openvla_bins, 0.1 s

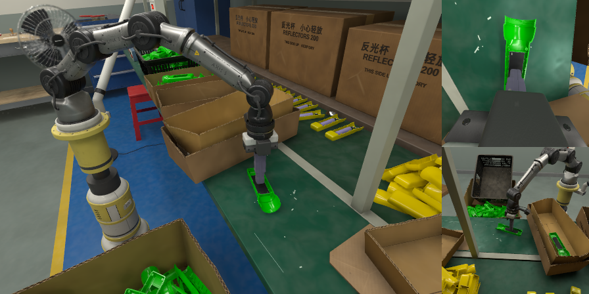R 106 86 689, 7 87 49, -99 13 -9, 0. Camera 481, -6 -84 -54

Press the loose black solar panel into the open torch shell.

128 131 129 128 128 128 0
